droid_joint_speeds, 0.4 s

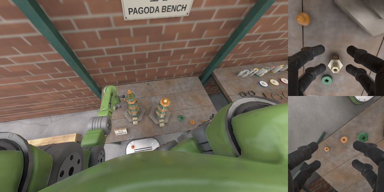R joints 74 -44 86 71 120 148 -9, 167 -503 318, 0 0 -100, 58 81 0, 57, tips 18 -37 146, 18 36 147, -18 36 146, -18 -36 147. L joints -1 2 45 28 26 -88 34, 516 184 81, 0 -1 -100, -99 -12 0, 35, tips 18 25 147, 18 -26 146, -18 -25 146, -18 26 146. Torso joints 821. Base. Camera 96 -11 950, 48 -7 -87, -15 -99 0

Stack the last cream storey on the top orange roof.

[0.00, 0.01, 0.00, 0.00, 0.00, 0.00, 0.00, 0.55, 0.000, 0.000, 0.000, 0.000, 0.000, 0.000, 0.000, 0.000, 0.000, 0.000, 0.000, 0.000, 0.23, 0.23, -0.37, -0.12, -0.11, 0.32, -0.30, 0.80, -0.001, -0.005, 0.000, 0.000, 0.006, 0.000, 0.000, 0.005, 0.000, 0.000, -0.006, 0.000, 0.000, 0.000, 0.000, 0.000]
